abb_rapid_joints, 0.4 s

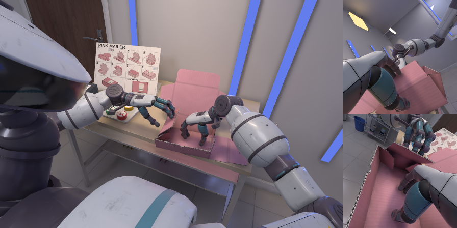R joints 88 43 -57 100 86 -69 -31, 722 -97 823, 0 1 -100, 22 98 1, 59, tips 21 18 153, 30 98 154, 6 97 154. L joints 70 44 -40 100 126 -49 -68, 707 51 899, 11 -72 -69, -8 68 -73, 76, tips 21 -10 153, 30 -106 155, 6 -107 154. Torso joints 358. Base. Camera 43 -249 1445, 76 30 -58, 39 -92 4
T_ROB_R: MoveAbsJ [87.9,43.0,-56.6,100.4,85.8,-69.4,-31.1], vmax, fine, tool0;
T_ROB_R: g_MoveTo 59.2;
T_ROB_R: Set_thumb [21.2,18.0,153.0];
T_ROB_R: Set_index [29.7,97.9,154.5];
T_ROB_R: Set_middle [5.5,97.4,154.4];
T_ROB_L: MoveAbsJ [70.0,43.6,-39.8,100.1,126.3,-49.5,-68.2], vmax, fine, tool0;
T_ROB_L: g_MoveTo 75.9;
T_ROB_L: Set_thumb [21.3,-10.1,153.5];
T_ROB_L: Set_index [29.8,-106.3,154.5];
T_ROB_L: Set_middle [6.0,-106.6,154.2];
Set_torso [357.7];
Set_base [0.0,0.0,0.0];

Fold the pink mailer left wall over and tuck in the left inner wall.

T_ROB_R: MoveAbsJ [86.6,43.1,-56.4,99.7,86.3,-67.9,-32.7], vmax, fine, tool0;
T_ROB_R: g_MoveTo 58.7;
T_ROB_R: Set_thumb [19.6,18.6,153.3];
T_ROB_R: Set_index [29.5,97.7,154.4];
T_ROB_R: Set_middle [6.0,98.5,154.9];
T_ROB_L: MoveAbsJ [70.1,43.0,-40.6,99.4,125.9,-49.1,-68.6], vmax, fine, tool0;
T_ROB_L: g_MoveTo 75.6;
T_ROB_L: Set_thumb [21.4,-9.8,153.5];
T_ROB_L: Set_index [29.8,-105.9,154.5];
T_ROB_L: Set_middle [5.9,-106.0,154.3];
Set_torso [356.8];
